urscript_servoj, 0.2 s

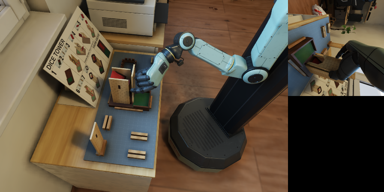R joints 35 -11 126 43 -67 -112, 533 -158 884, 70 -45 -55, 54 84 0, 38, tips 19 17 149, 19 94 150, 8 54 76, -13 51 67. Torso joints 610. Base. Camera 735 295 1527, -26 -49 -83, -90 44 3
servoj([0.6082, -0.1876, 2.1939, 0.7517, -1.1632, -1.9482])
rq_move(171)
set_thumb([0.019, 0.017, 0.149])
set_index([0.019, 0.094, 0.150])
set_middle([0.008, 0.054, 0.076])
set_ring([-0.013, 0.051, 0.067])
set_torso([0.610])
set_base([0.000, 0.000, 0.0000])

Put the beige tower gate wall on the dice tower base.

servoj([0.6121, -0.1835, 2.1503, 0.7714, -1.1297, -1.9902])
rq_move(205)
set_thumb([0.021, 0.037, 0.146])
set_index([0.022, 0.074, 0.147])
